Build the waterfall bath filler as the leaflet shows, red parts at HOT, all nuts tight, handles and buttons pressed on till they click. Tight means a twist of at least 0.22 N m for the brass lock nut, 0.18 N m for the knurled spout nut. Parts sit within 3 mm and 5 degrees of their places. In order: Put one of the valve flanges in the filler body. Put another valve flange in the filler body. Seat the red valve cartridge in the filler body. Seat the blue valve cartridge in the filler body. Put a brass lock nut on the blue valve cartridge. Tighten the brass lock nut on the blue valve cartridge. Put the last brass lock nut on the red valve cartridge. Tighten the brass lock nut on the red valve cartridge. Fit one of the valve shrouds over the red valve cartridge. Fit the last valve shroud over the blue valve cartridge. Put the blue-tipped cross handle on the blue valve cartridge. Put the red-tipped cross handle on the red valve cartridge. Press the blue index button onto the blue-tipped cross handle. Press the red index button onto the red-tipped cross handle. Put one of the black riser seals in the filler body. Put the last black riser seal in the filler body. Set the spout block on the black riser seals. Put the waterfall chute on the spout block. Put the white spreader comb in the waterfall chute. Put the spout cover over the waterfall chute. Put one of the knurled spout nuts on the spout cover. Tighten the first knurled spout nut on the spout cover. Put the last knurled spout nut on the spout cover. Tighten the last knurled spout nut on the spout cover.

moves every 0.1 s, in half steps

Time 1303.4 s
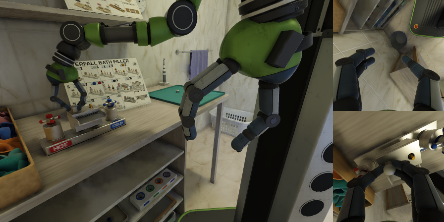C521 R416547384505600502589494545017t500482644i512516646m488516646e513479405 L518529298463593498593538505060t500539645i512462646m488462646e608464304

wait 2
Rt500523489i500483493m500480491
Rt500518493i500488495m500484494
Rt500509497i500494498m500492497
R502492498t500501500i500499500m500499500
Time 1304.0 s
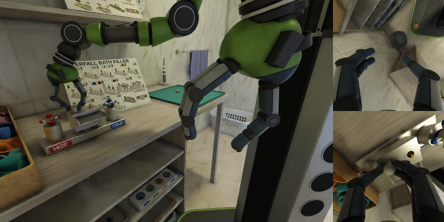C521 R416547384505600502591495540018t500482644i512516646m488517647e514479405 L518529298463593498593538505060t500539645i512462646m488462646e608464304

R502486498500488500500t500499500i500501500m500501500
R502478498500466500500t500498500i500502500m500502500
R502478498500432500500t500497499i500503499m500503499
R504484498500398500500t500492500i500508500m500510500
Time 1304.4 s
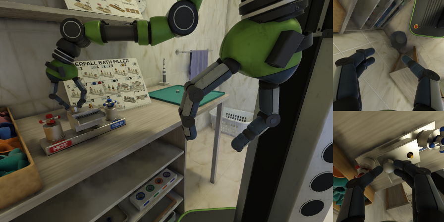C521 R416545384504600503584495554023t500479645i512519646m488519647e513479405 L518529298462593498593538505060t500539645i512462646m488462646e608464304

R504494498500372500500t500493500i500508500m500509500
R502496498498356500500t500495501
R502498498498350500500m500502500
R502498498496348500500
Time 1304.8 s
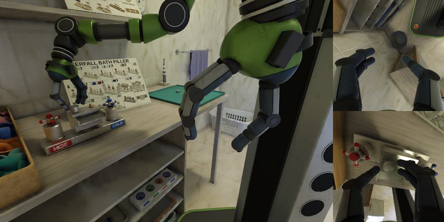C521 R416544384501600507526493596038t500472645i512527646m488528647e505476406 L518529298462593498593538505060t500539645i512462646m488462646e608464304

R504498498496348500500
R504496500498350498500i500501500
R506496500498350498500
R506496500500350498500
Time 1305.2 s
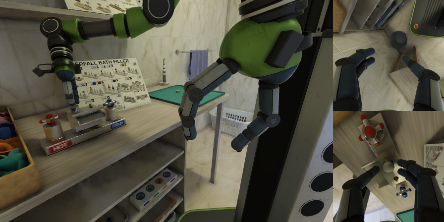C521 R416544384496600505446494584039t500472645i512528646m488528647e493469405 L518529298462593498593538505060t500539645i512462646m488462646e608464304

R508498501504350504500
R508498503507352519500
R510498503506364525500
R510498503507384519500
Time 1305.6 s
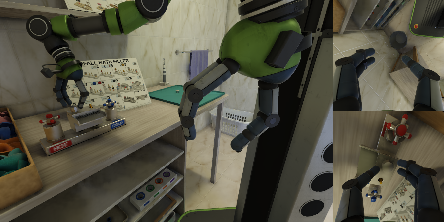C521 R417544384486599500403486518039t500472645i512528646m488528647e491467401 L518529298463593498593537505060t500539645i512462646m488462646e608464304

R508496503507402511500
R504498502508412505500
R500500502510406495500
R496500502513390481500
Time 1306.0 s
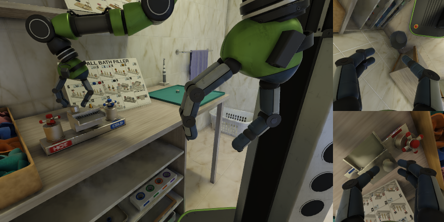C521 R417544384483598495408482465039t500472645i512528646m488528647e493469399 L518529298462593498593538505060t500539645i512462646m488462646e608464304

R494498500516372475500
R496496500513360481500
R500496500509352491500
R504496502504350496500
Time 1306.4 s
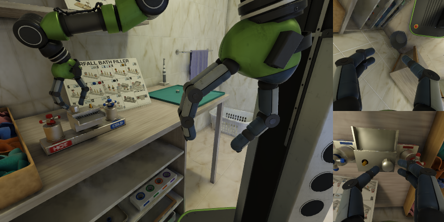C521 R416544384497600494455493411039t500472645i512528646m488528647e490466395 L517529298463593498593537505060t500539645i512462646m488462646e608464304

R504496504504350500500
R504498504502350502500
R502498502502348502500
R500500500502348502500
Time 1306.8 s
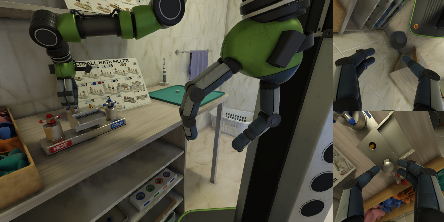C521 R416544384503600494536494407039t500472645i512528646m488528647e502473397 L518529298462593498593538505060t500539645i512462646m488462646e608464304

R498500500502348502500
R500502500500350502500
R500506500500362504500
R500510500498384504500
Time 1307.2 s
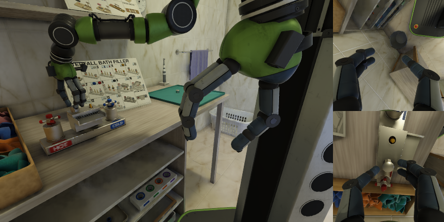C521 R416545384507600499593493463039t500472645i512528646m488528647e512478401 L518529298463593498593537505060t500539645i512462646m488462646e608464304

R498510500498418506500
R500506500498454504500
R500502500
hold
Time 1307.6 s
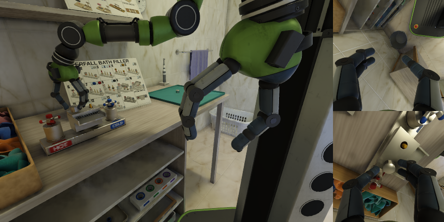C521 R416546384505600500600495498039t500472645i512528646m488528647e514479403 L518529298462593498593538505060t500539645i512462646m488462646e608464304

hold
hold
R502502500t500504500i500496500m500496500
R502504500t500505500m500495500
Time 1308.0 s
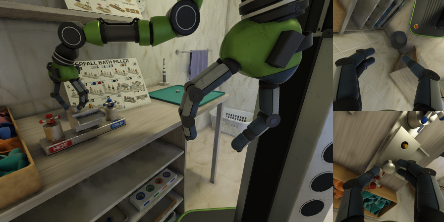C521 R416546384505600500600495499036t500473645i512526646m488526647e514479403 L518529298463593498593538505060t500539645i512462646m488462646e608464304

R502504500t500505500i500496500m500495500
R502502500500502500500t500505500i500496500m500495500
Rt500505500i500496500m500495500
Rt500505500i500496500m500495500
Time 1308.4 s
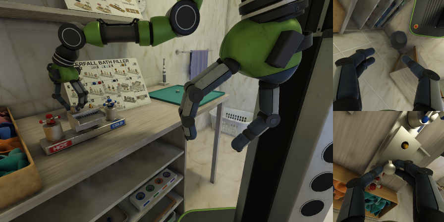C521 R416547384505600500600495498024t500479645i512522646m488520647e514479403 L518529298463593498593538505060t500539645i512462646m488462646e608464304

R502498500500502500500t500505500i500496500m500495500
Rt500499500i500496500m500498500
R502498500500502500500t500501499i500501500
R502498500500506500500t500512496i500493498m500491497
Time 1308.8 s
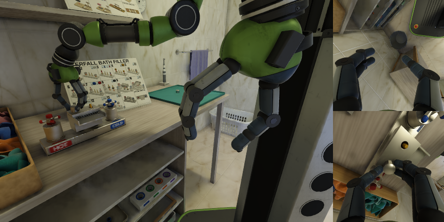C521 R416547384505600500600495497022t500480645i512520646m488519647e514479403 L518529298463593498593538505060t500539645i512462646m488462646e608464304

R502498500500522500500t500523490i500486494m500483493
R504500502500544500500t500529485i500479491m500478490
R506498502500582500500t500527486
R506498502500614500500i500480492m500479491
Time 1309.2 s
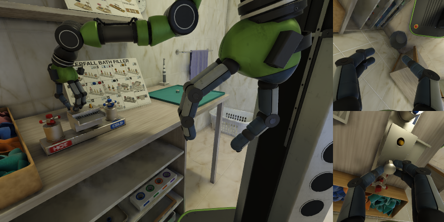C521 R416547384505600498595494470017t500483644i512518645m488516646e513479402 L517529298463593498593537505060t500539645i512462646m488462646e608464304

R506498502500638500500
R508498503502648500500
R508498503502652500500
R508498501504652500500
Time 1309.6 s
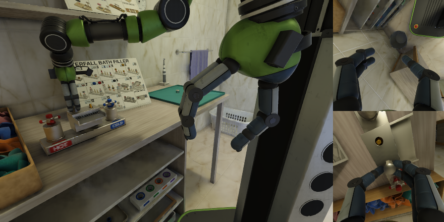C521 R416547384502600494544493411017t500483644i512518645m488516646e505475398 L518529298463593498593538505060t500539645i512462646m488462646e608464304

R508498501502652498500
R508496499502652498500
R508496499502652498500
R506496496502652498500
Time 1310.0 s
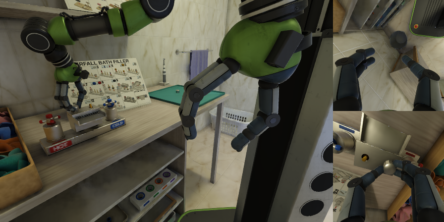C521 R416547385497600495463494407017t500483644i512518645m488516646e493468395 L518529298462593498593538505060t500539645i512462646m488462646e608464304

R506496496500652496500
R506496494500652498500
R504496494498652498500
R502496494498652498500
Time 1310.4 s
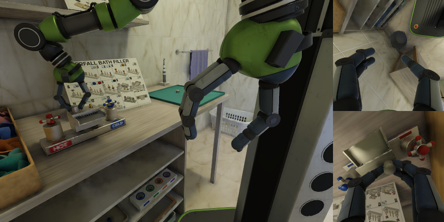C521 R417547384494600499406494465017t500483644i512518645m488516646e483461396 L518529298462593498593538505060t500539645i512462646m488462646e608464304

R502496494498652498500
R500496494498652498500
R500496494498652500500
R498496496496652500500
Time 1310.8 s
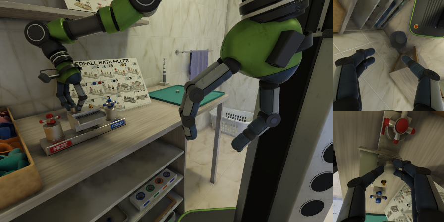C521 R417547384495600504411494546017t500483644i512518645m488516646e484462401 L518529298462593498593538505060t500539645i512462646m488462646e608464304

R498496496496654500500
R496496498496654500500
R496496498496654502500
R496496498498652502500
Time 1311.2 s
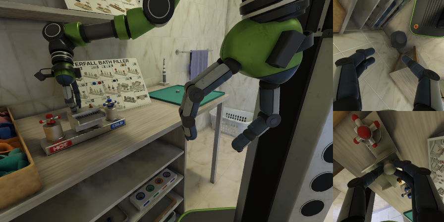C521 R417548383499600506475494597017t500483644i512518645m488516646e495470405 L518529298463593498593538505060t500539645i512462646m488462646e608464304

R496496500498652502500
R498496502498654502500
R498496502498654504500
R498496504500650504500
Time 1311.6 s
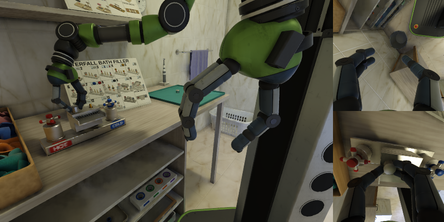C521 R416548383505600505555493583017t500483644i512518645m488516646e507477406 L518529298463593498593537505060t500539645i512462646m488462646e608464304

R500496504500628506500
R500496504500602506500
R500496502500564506500
R502496502500534504500
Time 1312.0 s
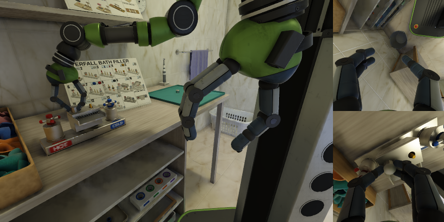C521 R416548383505600502590495543017t500483644i512518646m488516646e513479405 L518529298463593498593538505060t500539645i512462646m488462646e608464304

R502496502500514502500
hold
hold
hold
R502494504t500513495i500489497m500490497
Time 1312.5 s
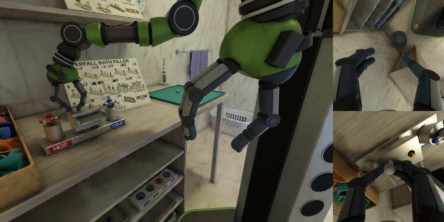C521 R416548383505600502591495540017t500483644i512518646m488516646e514479405 L518529298463593498593537505060t500539645i512462646m488462646e608464304

R502490504500496500500t500499500i500499500m500499500
R502482504500478500500t500499500i500501500m500501500
R502476502500452500500t500498500i500503500m500503500
R502478500500418500500t500498499i500504499m500504499
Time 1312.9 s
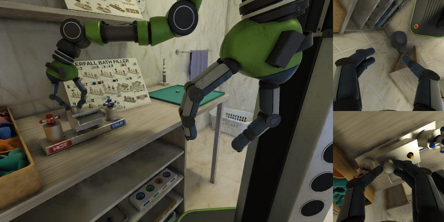C521 R416545384505600503584494553023t500480645i512520646m488519646e513479405 L518529298462593498593538505060t500539645i512462646m488462646e608464304

R502488500500388500500t500493500i500508500m500509500
R502496498498368500500t500492500i500506500
R502498498498358500500t500494501i500505501
R500496498498354502500
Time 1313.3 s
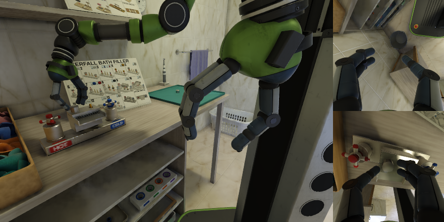C521 R416545384502600506529493595037t500472645i512527646m488527647e507477406 L518529298462593498593538505060t500539645i512462646m488462646e608464304

R502496498496354500500
R504496498498354500500t500499500m500501500
R504496500498354498500
R504496500498354498500
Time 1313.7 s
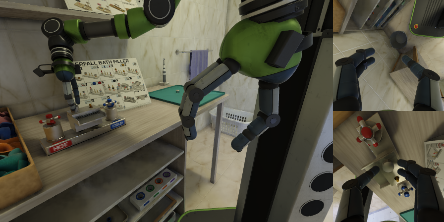C521 R416545384496600505451494587039t500471645i512527646m488527647e495471405 L518529298462593498593538505060t500539645i512462646m488462646e608464304

R504496500500354498500
R506498500504356506500
R508498501505358516500
R510498503506356523500
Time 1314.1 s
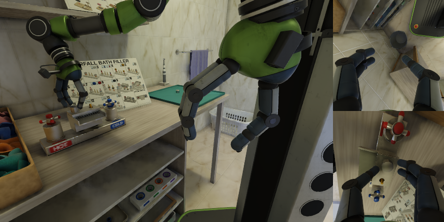C521 R416545384488599501404488525039t500471645i512527646m488528647e488466402 L518529298463593498593537505060t500539645i512462646m488462646e608464304

R510498503506352521500
R506498502508352499500
R500498502514352479500
R494496502516354477500
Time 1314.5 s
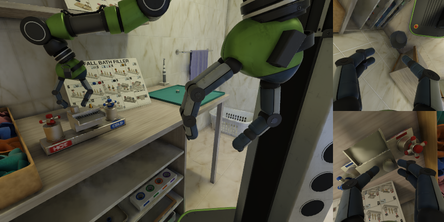C521 R417545384490599495416489447039t500471645i512527646m488528647e490466398 L518529298462593498593538505060t500539645i512462646m488462646e608464304

R496498500513354485500
R500498500507356492500
R504498502504356498500
R504498502502354500500
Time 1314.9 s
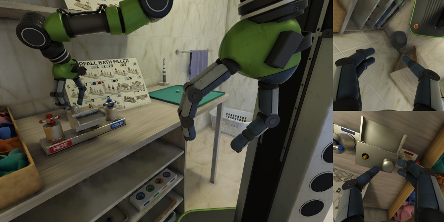C521 R416545384499600494480494402039t500471645i512527646m488528647e492467395 L518529298463593498593537505060t500539645i512462646m488462646e608464304

R502502504502358500500
R500508502502376502500
R498512502502402502500
R500512500502438502500
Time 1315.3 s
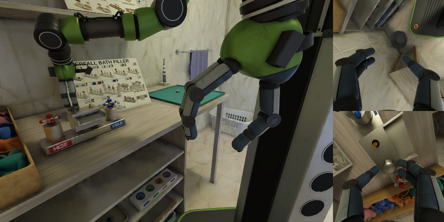C521 R416546384503600495544494410039t500471645i512527646m488528647e502473397 L518529298462593498593538505060t500539645i512462646m488462646e608464304

R500506500502468502500
hold
hold
hold
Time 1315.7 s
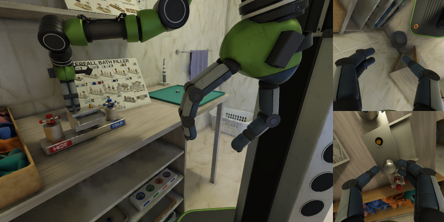C521 R416547384503600496552495415039t500471645i512527646m488528647e504475398 L518529298462593498593538505060t500539645i512462646m488462646e608464304

hold
R502502502t500505500i500495500m500495500
R502504502
R502504500t500505500i500495500m500495500
R502502500500502500500t500505500i500495500m500495500
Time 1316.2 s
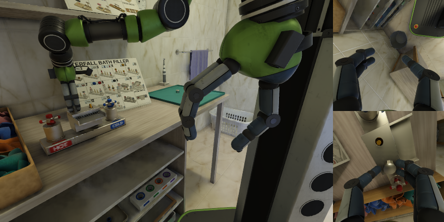C521 R416547385503600496552495415031t500476645i512523646m488523647e504475398 L518529298463593498593537505060t500539645i512462646m488462646e608464304

Rt500505500i500495500m500495500
Rt500505500i500495500m500495500
R502498500500502500500t500505500i500495500m500495500
Rt500505500i500501500m500499500
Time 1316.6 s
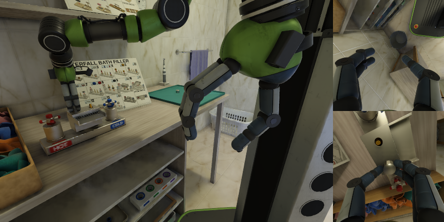C521 R416547384503600496551495414022t500480645i512519647m488519647e504475397 L518529298462593498593538505060t500539645i512462646m488462646e608464304

R502498502500502500500t500505498i500496498m500496498
R502498502500506500500t500515493i500487495m500487495
R504498500500522500500t500524487i500479491m500479491
R504498500500542502500t500525487i500478491m500478491
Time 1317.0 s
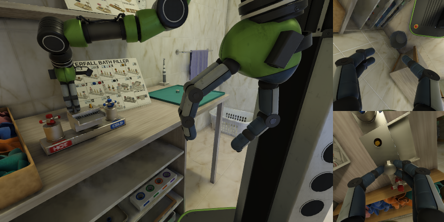C521 R416548385503600496548495412018t500483644i512518646m488518646e504474397 L518529298463593498593537505060t500539645i512462646m488462646e608464304

R504498500500576502500i500478491m500478491
R504496500500606500500
R504496498500626500500
R504496498500636500500
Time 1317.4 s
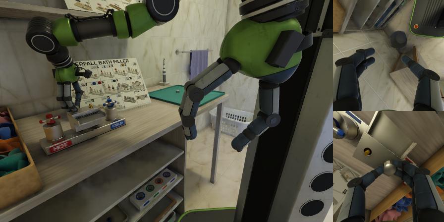C521 R416548385499600494491494401017t500483644i512517646m488517646e496470395 L518529298462593498593538505060t500539645i512462646m488462646e608464304

R504496498500640498500
R504496498500642498500
R504496498500642498500
R504496498500638498500
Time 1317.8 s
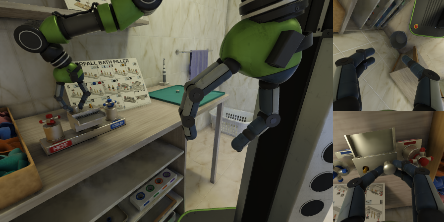C521 R417548384495600497423494436017t500483644i512517646m488517646e486462395 L518529298462593498593538505060t500539645i512462646m488462646e608464304

R502496498500618498500
R502496498498594498500
R502496498498560498500
R502496500498532500500
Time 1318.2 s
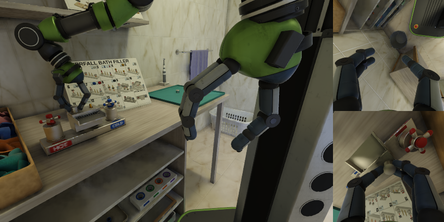C521 R417548384495600499402495480017t500483644i512517646m488517646e481459397 L518529298463593498593538505060t500539645i512462646m488462646e608464304

hold
hold
R502496500500502500500
hold
hold
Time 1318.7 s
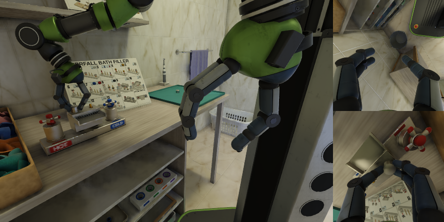C521 R417548384495600499402495483017t500483644i512517646m488517646e481459398 L518529298463593498593538505060t500539645i512462646m488462646e608464304

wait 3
R500494500
hold
hold
R502494500500510500500
R502494500500522500500
R502496498500540500500
